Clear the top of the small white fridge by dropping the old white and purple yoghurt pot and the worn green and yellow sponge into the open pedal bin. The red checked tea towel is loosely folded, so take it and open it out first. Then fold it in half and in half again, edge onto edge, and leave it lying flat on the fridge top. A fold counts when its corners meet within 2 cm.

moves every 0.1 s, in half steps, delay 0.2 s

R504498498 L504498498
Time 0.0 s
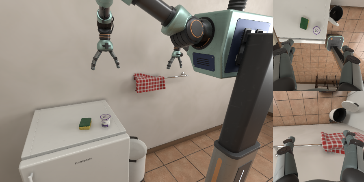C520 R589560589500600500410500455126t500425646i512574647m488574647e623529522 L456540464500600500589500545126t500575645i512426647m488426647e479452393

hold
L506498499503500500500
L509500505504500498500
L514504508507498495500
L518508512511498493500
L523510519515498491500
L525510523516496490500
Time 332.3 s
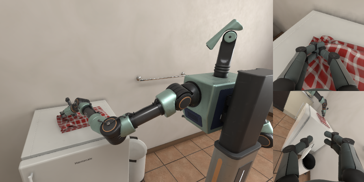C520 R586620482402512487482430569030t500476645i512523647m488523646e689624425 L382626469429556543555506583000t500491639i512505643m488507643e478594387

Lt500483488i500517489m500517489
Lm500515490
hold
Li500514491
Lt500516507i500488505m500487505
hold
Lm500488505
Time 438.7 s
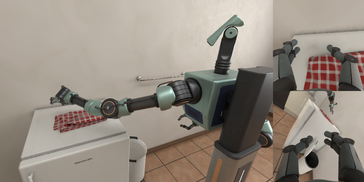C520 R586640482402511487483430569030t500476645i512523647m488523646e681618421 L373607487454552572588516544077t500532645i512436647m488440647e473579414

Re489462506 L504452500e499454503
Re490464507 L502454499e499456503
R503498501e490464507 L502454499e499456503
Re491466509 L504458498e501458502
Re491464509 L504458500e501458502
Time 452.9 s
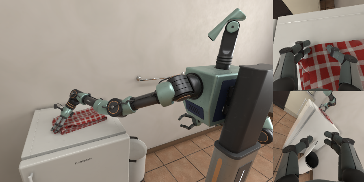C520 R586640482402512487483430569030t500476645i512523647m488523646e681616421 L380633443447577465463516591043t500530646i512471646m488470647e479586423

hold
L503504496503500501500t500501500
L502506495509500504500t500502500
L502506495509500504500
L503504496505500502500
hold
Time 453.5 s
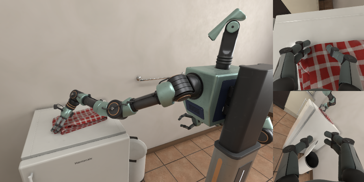C520 R586640482402512487483430569030t500476645i512523647m488523646e681616421 L379634443445577469463510592043t500531645i512471646m488470647e479588419

hold
Lt500497500i500504500m500504500
Lt500495500m500505500
L501504502i500505500
L499504503t500495500i500505500m500505500
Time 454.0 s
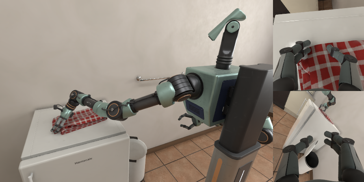C520 R586640482402512487483430569030t500476645i512523647m488523646e681616421 L380634443445578469462510592040t500529645i512473646m488471647e479588419

L498506505t500495500i500505500m500505500
L498506505t500495500i500504500
L498506505t500495500i500504500m500501500
L498506505t500495500i500504500
L498506505t500495500i500504500
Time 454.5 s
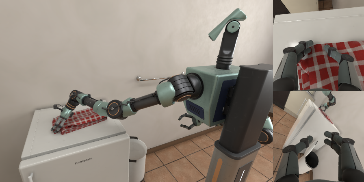C520 R586640482402512487483430569030t500476645i512523647m488523646e681616421 L379634443445578469462511592030t500522645i512479646m488471647e479587421

L498506505t500495500i500504500m500501500
L498506505t500495500i500504500m500501500
L498506505t500495500i500504500m500501500
L497506504t500495500i500504500m500501500
L497506504t500495500i500504500m500501500
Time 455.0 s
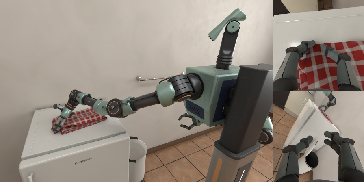C520 R586640482402512487483430569030t500476645i512523647m488523646e681616421 L379634444445578469462511592022t500514645i512485646m488466647e479586423

L497506504t500495500i500505500m500501500
L497506504t500495500i500505500m500501500
L497506504t500495500i500505500m500501500
Lt500495500i500505500m500501500
Lt500495500i500505500m500501500
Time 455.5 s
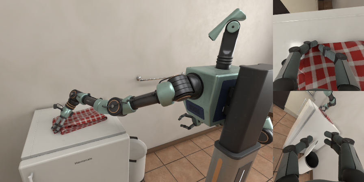C520 R586640482402512487483430569030t500476645i512523647m488523646e681616421 L378634445445578469462511592013t500507645i512491647m488463647e479585425

Lt500496500i500505500m500501500
Lt500497500i500505500
Lt500499499i500504499m500501500
Lt500487493i500511495m500511499
Lt500476485i500519489m500521497
Lt500469477i500526484m500529493
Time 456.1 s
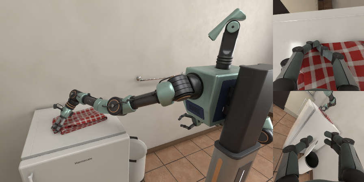C520 R586640482402512487483430569030t500476645i512523647m488523646e681616421 L378634446445578469462511592008t500504646i512495648m488461646e479585425

Lt500474480m500525494
Lt500480485i500525486
Lt500486490i500519490
Lm500510498
Li500519489
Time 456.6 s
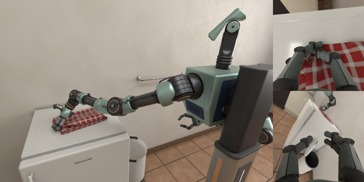C520 R586640482402512487483430569030t500476645i512523647m488523646e681616421 L378634445445578469462510592000t500486637i512504642m488482642e479585425

Lt500487489i500519488m500511497
hold
Lt500502498i500489502
Lt500512502i500490500
Lt500514503i500486503
Lt500514503i500483505
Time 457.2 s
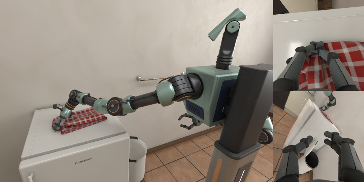C520 R586640482402512487483430569030t500476645i512523647m488523646e681616421 L378634445445578469462510592000t500488638i512503643m488483642e479585425

Lt500514503i500481506
Li500481506
Lt500514506
Lt500518511
hold
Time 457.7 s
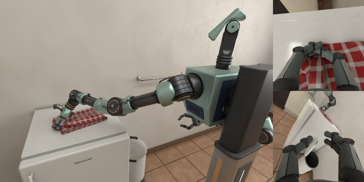C520 R586640482402512487482430569030t500476645i512523647m488523646e681616421 L378634445445578469462510592000t500495635i512505639m488490640e479585425

Lt500517510
Li500479508
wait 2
L501494502
L500486504
L498482505
L500480504
hold
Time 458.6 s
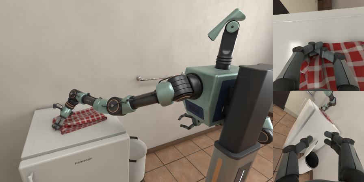C520 R586640482402512487482430569030t500476645i512523647m488523646e681616421 L377633446445578469463510592000t500497638i512504640m488491640e479584425

hold
L502496499
hold
Li500480507m500495505
Li500480507m500478507
Lm500478506
Li500481505m500478504
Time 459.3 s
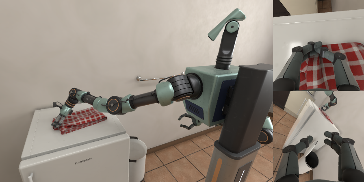C520 R586640482402512487482430569030t500476645i512523647m488523646e681616421 L377631447445578469462510592000t500499639i512500642m488488643e478583426

Li500483502m500480501
Li500483500m500481499
Li500484500
Li500483499
Li500483498
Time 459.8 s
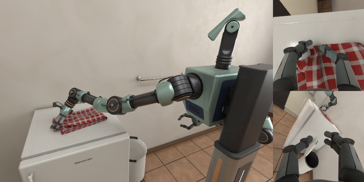C520 R586640482402512487482430569030t500476645i512523647m488523646e681616421 L377632447445578469462510592032t500512645i512471648m488456647e479583426

hold
Li500492499
hold
hold
L502498499496506497500
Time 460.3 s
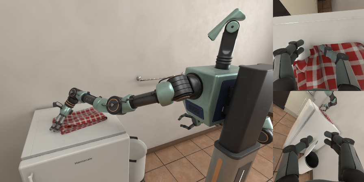C520 R586640482402512487482430569030t500476645i512523647m488523646e681616421 L377632447445578469462510592044t500512646i512452647m488451647e479583426

L500500500493514495500
L498502501492518493500
L500502500492518493500
L500504500
L502508499497504499500
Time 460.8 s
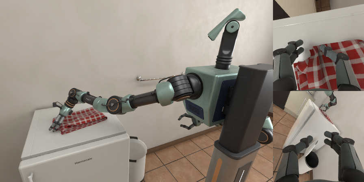C520 R586640482402512487482430569030t500476645i512523647m488523646e681616421 L376632447445579471472516595044t500512646i512451647m488451647e478583426

L503506501
L504504498
L504502498
Lt500501500
Lt500502501
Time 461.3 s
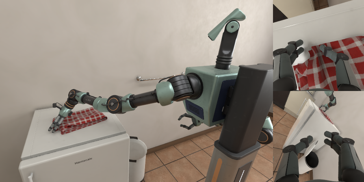C520 R586640482402512487482430569030t500476645i512523647m488523646e681616421 L376634447445578471475518595044t500512645i512451647m488451647e478583426

hold
Lt500503501i500510500m500510500
Li500520500m500519500
Lt500504502i500522499m500521499
Li500523496m500523496
Lt500504502i500522494m500522494
Li500522493m500522493
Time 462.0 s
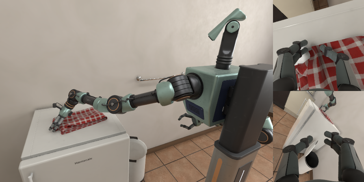C520 R586640482402512487483430569030t500476645i512523647m488523646e681616421 L376634447445578471475518595026t500512645i512470646m488469646e478583426

Li500519493m500519494
Lt500504501i500517493m500517494
Li500516494m500516494
Lt500504500i500512495m500512494
Lt500503500i500507497m500509496
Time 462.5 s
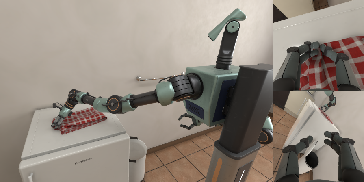C520 R586640482402512487483430569030t500476645i512523647m488523646e681616421 L376634447445578471475518595000t500513646i512499637m488498638e478583426

Lt500501500
Lt500498500
Lt500496500
Lt500483494
Lt500469479
Lt500469478
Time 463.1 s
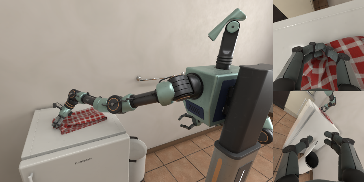C520 R586640482402512487483430569030t500476645i512523647m488523646e681616421 L376634447445578471475518595000t500514646i512507634m488504636e478583426

Lt500470478
R502498499 Lt500471478
Lt500473481
Lt500475482
hold
hold
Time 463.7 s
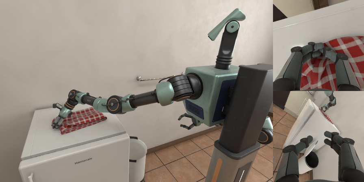C520 R586640482402512487482430569030t500476645i512523647m488523646e681616421 L376635447445579471475518595000t500506643i512505634m488500635e478583426

Lt500477483
Lt500477484
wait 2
L503490501
L504480503
L505472504
L505470504
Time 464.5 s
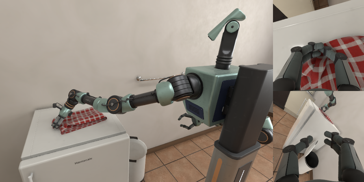C520 R586640482402512487482430569030t500476645i512523647m488523646e681616421 L376633447445579471475518595000t500506643i512504635m488500636e478583426

L504466507
L505464504t500477482
L504474503
Lt500477481
hold
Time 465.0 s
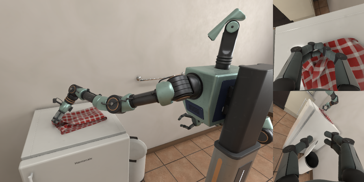C520 R586640482402512487482430569030t500476645i512523647m488523646e681616421 L377626449445579471475518595000t500505643i512504635m488500636e478582426

hold
L505476504
L508454507
L508442507
L508444507
L506446508
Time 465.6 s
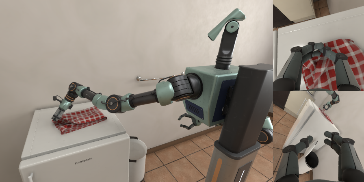C520 R586640482402512487482430569030t500476645i512523647m488523646e681616421 L377620450445578471475518595000t500506642i512504634m488500636e477581426

L506450508
L507452505t500477483
L509458504
L508460502t500477484
L507462505
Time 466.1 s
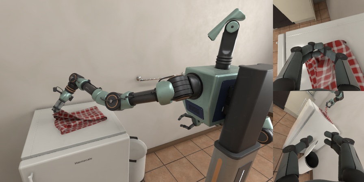C520 R586640482402512487482430569030t500476645i512523647m488523646e681616421 L378609452445579471475518595000t500506642i512505634m488500635e477578427

L506462503t500478484
L507464505t500478485
L505474502
hold
Lt500478484
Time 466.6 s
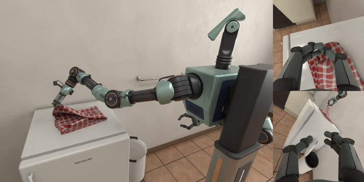C520 R586640482402512487482430569030t500476645i512523647m488523646e681616421 L380598453445579471475518595000t500505643i512504635m488500636e476575429

hold
L504496498t500478482
Lt500477481
hold
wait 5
L503496501
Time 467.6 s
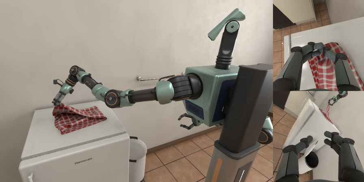C520 R586640482402512487482430569030t500476645i512523647m488523646e681616421 L380598453445579471475518595000t500505642i512504634m488500636e476575428

L504488507500504500500
L505480513500510500500
L505474518500512500500
L504476516500512500500t500477483
L502474517501512502500
L502476517501512502500
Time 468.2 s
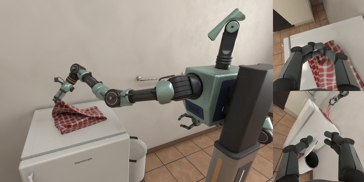C520 R586640482402512487482430569030t500476645i512523647m488523646e681616421 L380594457443579475483518597000t500505642i512504634m488500636e476574429

L504476516500512500500t500478484
L504478516500512500500
L503484510
hold
hold
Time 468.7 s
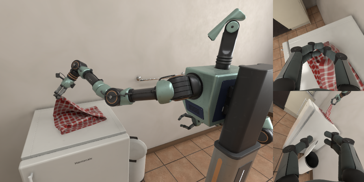C520 R586640482402512487482430569030t500476645i512523647m488523646e681616421 L380589461441578481492518598000t500505642i512504634m488500636e476573430

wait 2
L497504504
L492512511t500477483
L490516515t500477482
L489516517
L490514515
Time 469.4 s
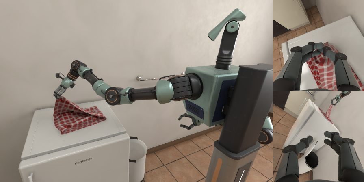C520 R586640482402512487482430569030t500476645i512523647m488523646e681616421 L378592463441578481492518598000t500505643i512504635m488499636e476571433

L491514512
L493518504
L494520494
L493522488
L495522487
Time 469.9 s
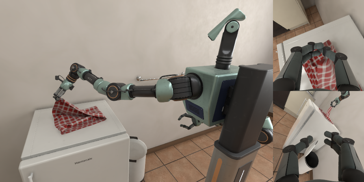C520 R586640482402512487482430569030t500476645i512523647m488523646e681616421 L375597466441578481492518598000t500505642i512504635m488499636e477568436

L498512492
L503502496
hold
hold
hold
